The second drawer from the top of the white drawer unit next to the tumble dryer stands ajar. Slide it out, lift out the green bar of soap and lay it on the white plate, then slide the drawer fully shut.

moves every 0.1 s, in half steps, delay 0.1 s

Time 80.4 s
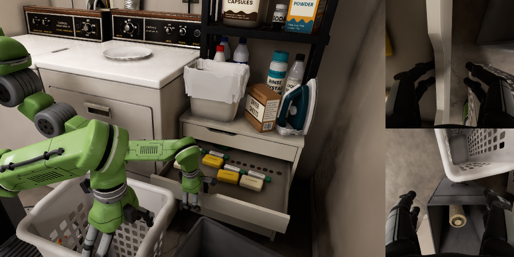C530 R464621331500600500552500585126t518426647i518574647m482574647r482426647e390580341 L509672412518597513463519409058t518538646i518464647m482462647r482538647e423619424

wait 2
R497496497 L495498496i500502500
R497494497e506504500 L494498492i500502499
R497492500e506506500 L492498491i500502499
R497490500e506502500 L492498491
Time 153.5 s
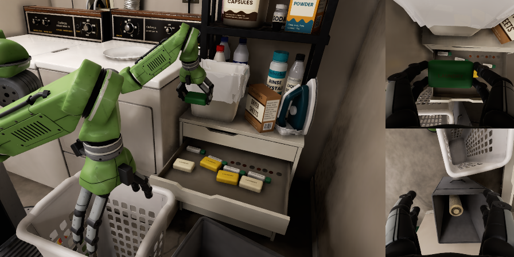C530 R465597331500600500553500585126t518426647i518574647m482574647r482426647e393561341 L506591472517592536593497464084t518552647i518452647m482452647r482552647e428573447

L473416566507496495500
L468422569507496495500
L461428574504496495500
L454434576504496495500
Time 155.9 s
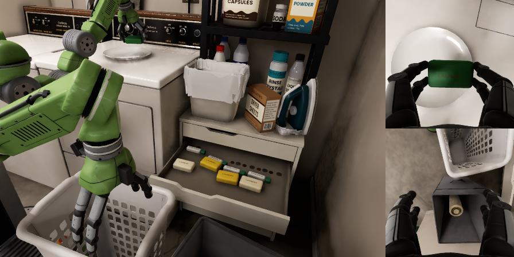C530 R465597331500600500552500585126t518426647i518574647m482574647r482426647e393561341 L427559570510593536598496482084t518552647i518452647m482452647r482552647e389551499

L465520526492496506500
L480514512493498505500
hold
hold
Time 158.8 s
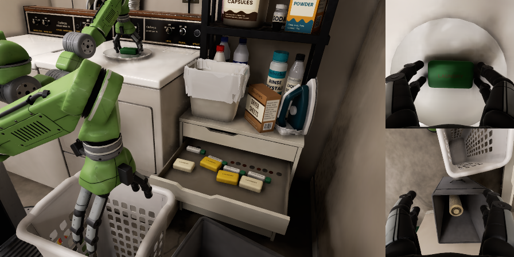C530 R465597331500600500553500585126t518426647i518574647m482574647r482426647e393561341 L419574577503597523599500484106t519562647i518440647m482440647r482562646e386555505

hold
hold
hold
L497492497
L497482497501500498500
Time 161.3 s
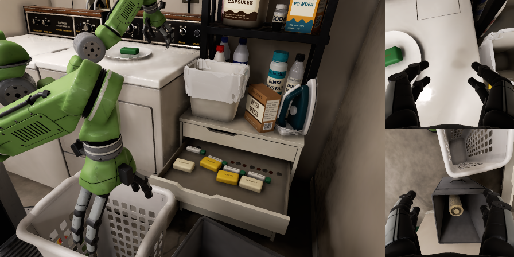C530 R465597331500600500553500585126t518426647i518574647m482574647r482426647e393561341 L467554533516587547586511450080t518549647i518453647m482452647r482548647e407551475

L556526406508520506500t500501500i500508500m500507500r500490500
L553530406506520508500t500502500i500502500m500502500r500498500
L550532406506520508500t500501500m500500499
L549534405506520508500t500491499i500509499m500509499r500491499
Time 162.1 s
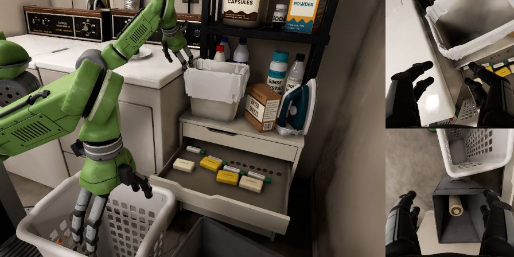C530 R465597331500600500553500585126t518426647i518574647m482574647r482426647e393561341 L490568494520584550567526430071t518544647i518458647m482458647r482541647e416561453

L536544405502520510500
L535546406502520510500
L533548405501522511500
L530550405499522510500
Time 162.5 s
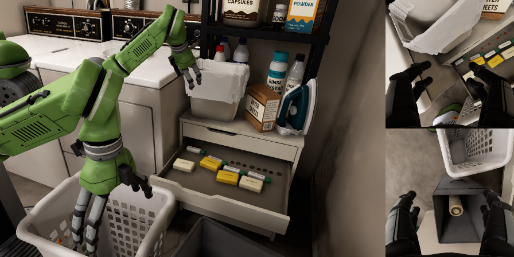C530 R465597331500600500553500585126t518426647i518574647m482574647r482426647e393561341 L499578474521585549553532421073t518544647i518456647m482456647r482545646e420565443

L528552408499522510500
L525556408499522510500
L522558409499522510500
L519562409497524510500
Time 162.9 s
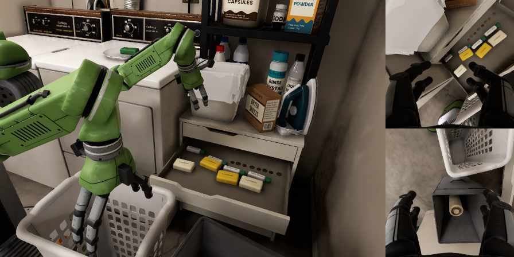C530 R465597331500600500553500585126t518426647i518574647m482574647r482426647e393561341 L506589454522586546537536414073t518544647i518456647m482456647r482545646e423569434

L517564412497524510500
L514568415497522510500
L512572418497522510500
L506576421494522510500
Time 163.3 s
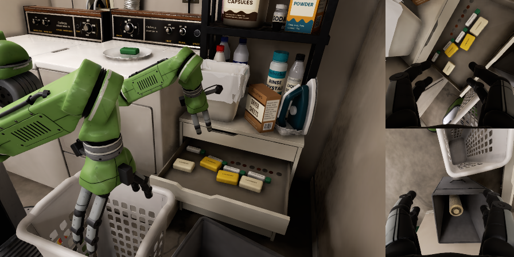C530 R465597331500600500553500585126t518426647i518574647m482574647r482426647e393561341 L510604435521589541519537409073t518544647i518456647m482456647r482545646e426575426

L504582424492522509500
L500584429492522509500
L497586432492522509500
L495590438494520508500
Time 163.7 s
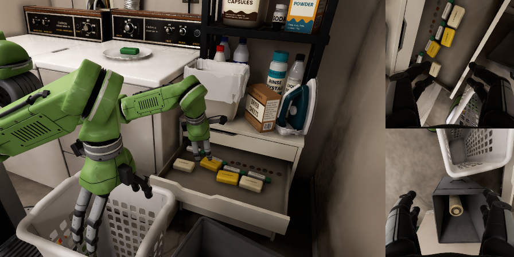C530 R465597331500600500553500585126t518426647i518574647m482574647r482426647e393561341 L512621419520592533502534406073t518544647i518456647m482456647r482545646e428583420

L492594441494520508500
L488594446491518508500
L487596450491518508500
L486598454492518506500
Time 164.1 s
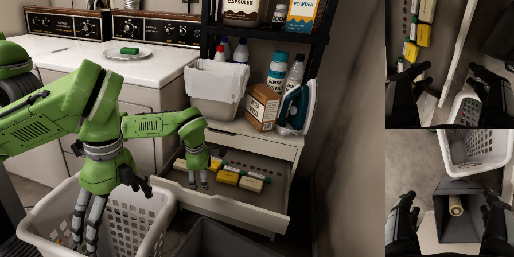C530 R465597331500600500553500585126t518426647i518574647m482574647r482426647e393561341 L511641406518595526486529405073t518544647i518456647m482456647r482545646e428592416

L484596457492516506500
L481592463493514505500
L485582469492512504500
L485572474493512502500
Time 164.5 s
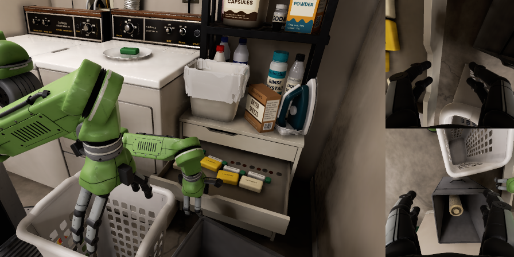C530 R465597331500600500553500585126t518426647i518574647m482574647r482426647e393561341 L508662396515597519474523406073t518544647i518456647m482456647r482545646e427602413

L489550483496508502500
L489532491496504502500
L495512496497502500500
hold
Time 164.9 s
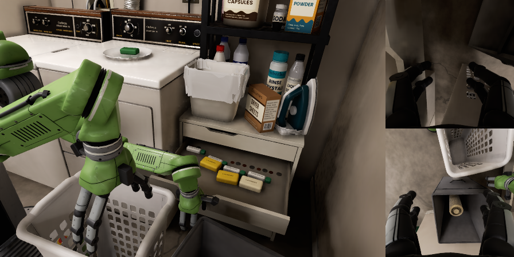C530 R465597331500600500553500585126t518426647i518574647m482574647r482426647e393561341 L507674392514598515468519407073t518544647i518456647m482456647r482545646e426606412

hold
hold
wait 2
L495496503
hold
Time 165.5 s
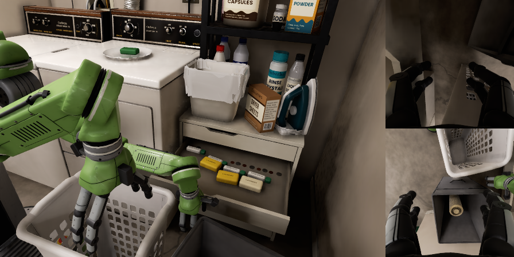C530 R465597331500600500552500585126t518426647i518574647m482574647r482426647e393561341 L507675392514598515467519407073t518544647i518456647m482456647r482545646e426606412

hold
hold
L498498506e500484503
L500500513e500488506
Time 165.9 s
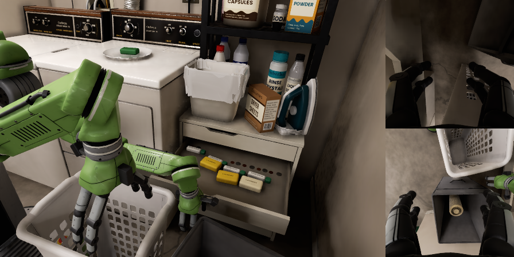C530 R465597331500600500553500585126t518426647i518574647m482574647r482426647e393561341 L506675392514598515467519407073t518544647i518456647m482456647r482545646e426607413

L501500524501500498500
L504504535504502498500
L511502546504502495500
L518502560505504494500
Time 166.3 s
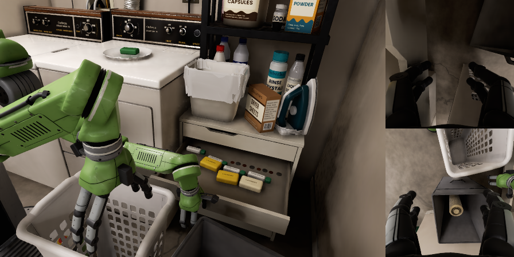C530 R465597331500600501553500585126t518426647i518574647m482574647r482426647e393561341 L507675396515598516467520408071t518544647i518457647m482456647r482545646e426607415

L523504575509504492500i500497500
L527504586512506489500m500498500
L529504593512506486500i500496500m500497500
L531504594512506486500m500496500
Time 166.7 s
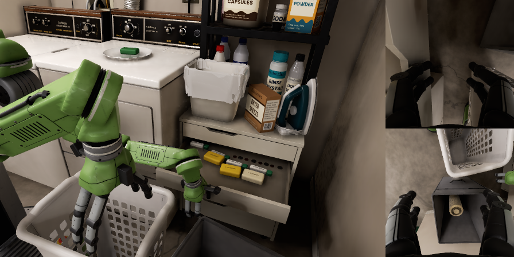C530 R465597331500600501552500585126t518426647i518574647m482574647r482426647e392561341 L512676410521596521465527410071t518544647i518457647m482458647r482545646e425611420

L532504598512508486500
L534504599512508486500m500495499
L534506599513508485500i500499500m500494499
L534504597514508486500i500501500m500493499
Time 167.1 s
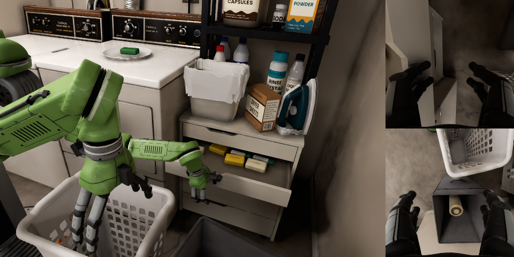C530 R465597331500600501552500585126t518426647i518574647m482574647r482426647e393561341 L520677431531591527464538415074t518544647i518454647m482458647r482545646e424617429

L531504594513508488500
L530502591512508486500m500493500
L529504587512508486500
L526502577510508488500m500493500
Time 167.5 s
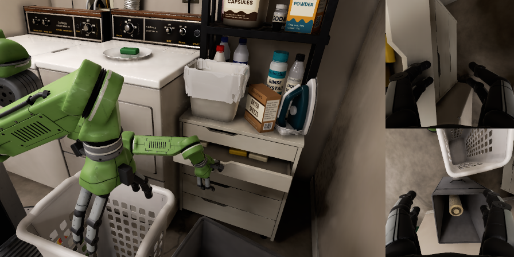C530 R465597331500600501553500585126t518426647i518574647m482574647r482426647e393561341 L527679450541585533463549421073t518544647i518455647m482457646r482545646e424619437

L523500566506506490500
L519500555506506490500
L515500547506506492500
L512500539505504494500
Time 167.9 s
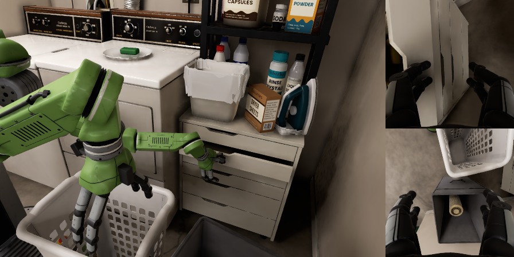C530 R465597331500600500552500585126t518426647i518574647m482574647r482426647e393561341 L533680465549580536463556426073t518544647i518455647m482455647r482545646e425620443

L510498532504502495500
L508498528504502495500
L505498522503504497500m500498500
L503498518503502497500m500503500
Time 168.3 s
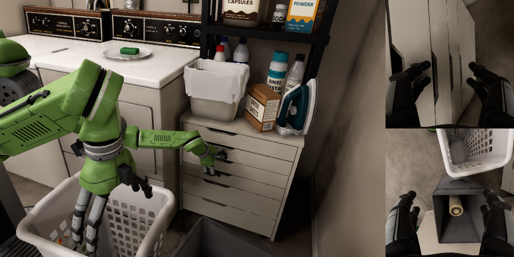C530 R465597331500600500552500585126t518426647i518574647m482574647r482426647e393561341 L536680473552577538464560429073t518544647i518455647m482451647r482545646e427618446

L500498513m500504500
L499500510501500498500m500502500
hold
Lm500497501
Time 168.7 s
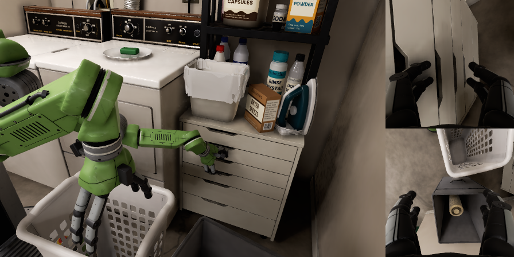C530 R465597331500600501553500585126t518426647i518574647m482574647r482426647e392561341 L537680475554575538464562430073t518544647i518455647m482458646r482545646e427617447

hold
Lm500494501
hold
L495496496m500492500
L495492488500500500500t500502500i500499500m500490500r500501500
L495484472m500490500
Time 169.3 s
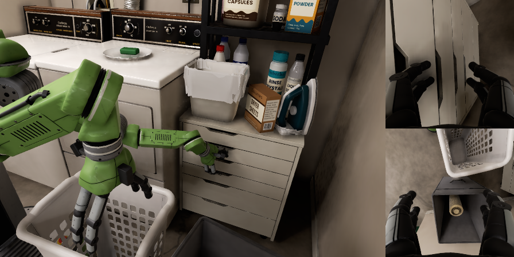C530 R465597331500600500553500585126t518426647i518574647m482574647r482426647e393561341 L537680475554575539464562430073t518544647i518455647m482459647r482545646e427618447

L493476455t500503500i500498500m500491500r500502500
L495468441t500505500i500495500m500496500r500505500
R496500499 L498460431t500503500i500496500m500501500r500504500
L502452426t500507500i500492500m500497500r500508500
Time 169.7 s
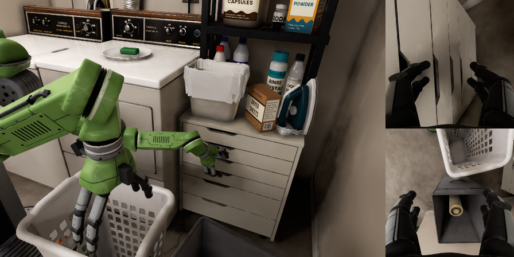C530 R465597331500600500552500585126t518426647i518574647m482574647r482426647e393561341 L536676467554575539464562430079t518548647i518453647m482448647r482547647e426619443

L502452426t500503500i500497500m500500499r500503500
L503452432t500507500i500493500m500494500r500507500
R496498499 L502458442t500501500i500499500m500499500r500502500
L501470459t500506500i500494500m500494500r500507500
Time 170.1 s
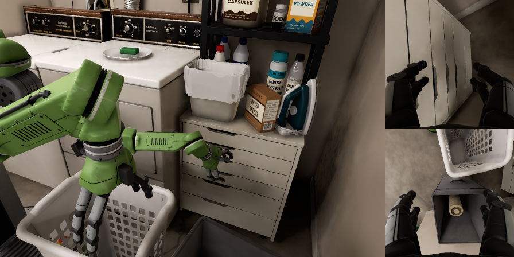C530 R465598331500600500553500585126t518426647i518574647m482574647r482426647e393561341 L538667452554575539464562430091t518554647i518447647m482447646r482553647e427615436

L501480474t500506500i500493500m500494500r500507500
L498488487m500494500
hold
hold
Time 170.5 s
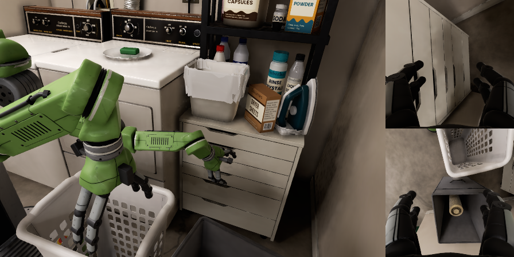C530 R465597331500600500553500585126t518426647i518574647m482574647r482426647e393561341 L538662446554575539464562430105t519560647i518440647m482440647r482560647e428612432

L497498500
hold
hold
hold
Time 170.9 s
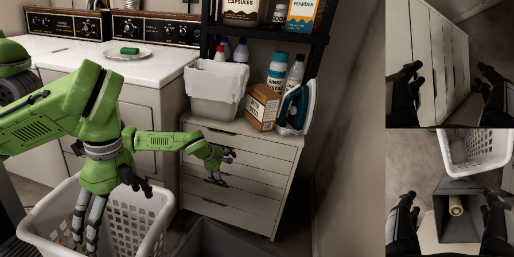C530 R465597331500600500553500585126t518426647i518574647m482574647r482426647e393561341 L538663446554575539464562430107t519561647i518439647m482439647r482561647e428612432

hold
hold
hold
hold
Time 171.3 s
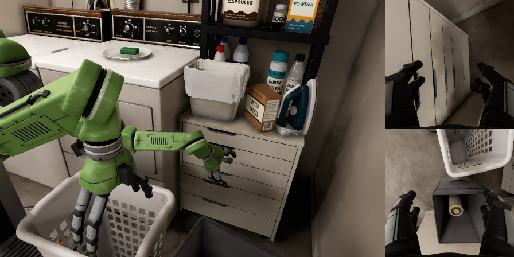C530 R465597331500600500553500585126t518426647i518574647m482574647r482426647e393561341 L538663446554575539464562430107t519561647i518439647m482439647r482561647e428612432

done
